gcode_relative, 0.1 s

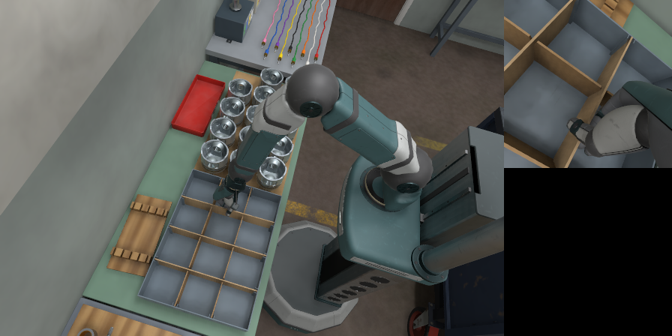R 447 72 58, -48 10 -87, 87 -10 -49, 0, tips 37 55 117, 19 42 116, 5 43 114. Base. Camera 390 491 1069, 3 -51 -86, -96 -27 12

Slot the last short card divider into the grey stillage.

G91 G1 X0.1 Y0.4 Z-2.5
